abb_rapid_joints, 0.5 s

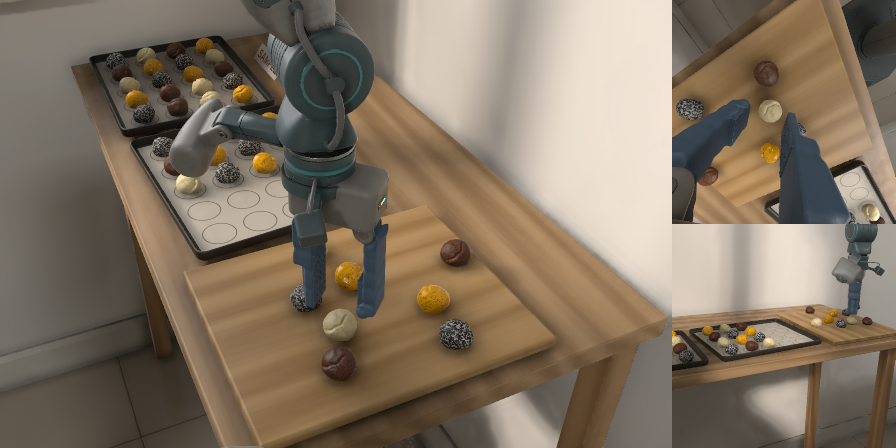R joints 8 54 102 0 25 -52, 568 -80 67, -1 0 -100, -69 73 1, 43. Torso joints 267. Camera 353 -584 555, 34 73 -59, 91 -42 0
MoveAbsJ [8.5,53.7,101.7,0.3,24.8,-52.0], vmax, fine, tool0;
g_MoveTo 42.7;
Set_torso [266.6];

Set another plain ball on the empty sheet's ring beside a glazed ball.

MoveAbsJ [8.3,56.2,100.6,0.3,23.4,-51.8], vmax, fine, tool0;
